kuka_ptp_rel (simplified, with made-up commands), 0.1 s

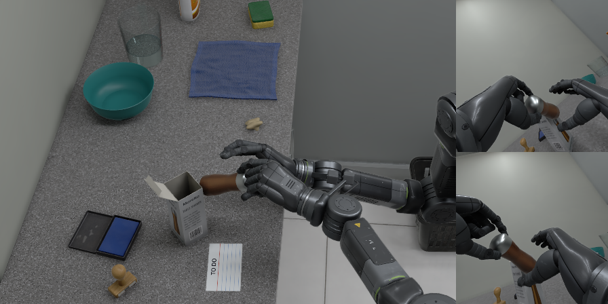R joints -4 4 20 120 -20 -3 75, 478 -370 166, 99 15 -4, 13 -68 72, 86, tips 15 -4 125, 21 97 126, 4 97 126, -13 97 122, -27 96 107. L joints 89 -4 -98 87 -15 -39 103, 475 -307 212, 50 -64 -58, -33 47 -82, 22, tips 15 -22 124, 16 -74 125, 6 -45 63, -10 -43 55, -22 -42 50. Torso joints 328. Camera 839 663 1429, -21 -64 -74, -93 37 -5

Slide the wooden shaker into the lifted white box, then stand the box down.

R: PTP_REL {A1 0.24, A2 1.14, A3 -0.67, A4 0.42, A5 -1.58, A6 -4.20, A7 4.82}
L: PTP_REL {A1 0.12, A2 1.07, A3 1.01, A4 2.30, A5 1.42, A6 -0.96, A7 -1.95}
L: GRIP(7.2)
SET_torso({t1 -1.5})
